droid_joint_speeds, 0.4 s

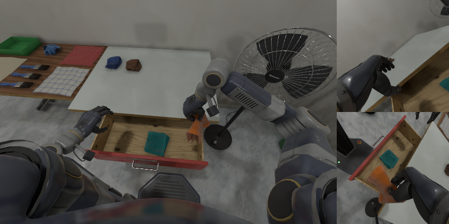R joints 32 69 -76 104 76 -98 -23, 389 -99 954, 1 -45 -89, 0 89 -45, 5, tips 17 40 123, 20 60 125, 4 59 125, -13 54 122, -27 56 110. L joints 58 -14 5 125 67 -86 -66, 356 308 927, 51 -13 -85, -83 21 -53, 59, tips 14 -10 124, 21 -84 126, 4 -84 125, -12 -84 122, -27 -87 109. Torso joints 584. Base. Head 5 57. Camera 102 6 1432, 54 5 -84, 9 -100 0

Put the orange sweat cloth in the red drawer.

[0.07, -0.13, -0.17, 0.11, -0.16, 0.04, 0.05, 1.00, 0.000, 0.000, 0.000, 0.000, 0.000, 0.000, 0.000, 0.000, 0.000, 0.000, 0.000, 0.000, 0.000, 0.000, 0.000, 0.00, 0.00, 0.00, 0.00, 0.00, 0.00, 0.00, 0.38, 0.000, 0.000, 0.000, 0.000, 0.000, 0.000, 0.000, 0.000, 0.000, 0.000, 0.000, 0.000, 0.000, 0.000, 0.000, 0.000, 0.000, 0.000, 0.000, 0.00, 0.00]
